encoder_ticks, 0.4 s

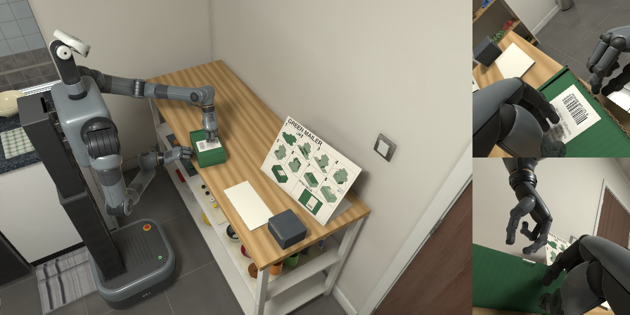R joints -8 12 -56 85 -96 -78 130, 445 -46 900, 84 -12 -53, 42 -46 78, 2, tips 17 33 124, 25 60 125, 6 44 75, -13 40 66. L joints 51 23 -47 85 74 -82 -46, 552 -26 960, 3 15 -99, 21 97 16, 24, tips 17 -27 123, 25 -67 125, 6 -67 125, -13 -40 67. Torso joints 744. Base. Camera 48 -1223 2113, 34 62 -71, 87 -48 0
1958,2190,1412,3019,953,1159,3526,2,17,33,124,25,60,125,6,44,75,-13,40,66,2632,2314,1513,3017,2890,1115,1530,24,17,-27,123,25,-67,125,6,-67,125,-13,-40,67,744,0,0,2048

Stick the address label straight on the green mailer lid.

1959,2189,1411,3018,952,1158,3526,1,17,34,124,25,59,125,6,44,75,-13,40,67,2637,2308,1515,2958,2896,1127,1479,24,17,-27,123,25,-67,124,6,-66,125,-13,-41,67,744,0,0,2048
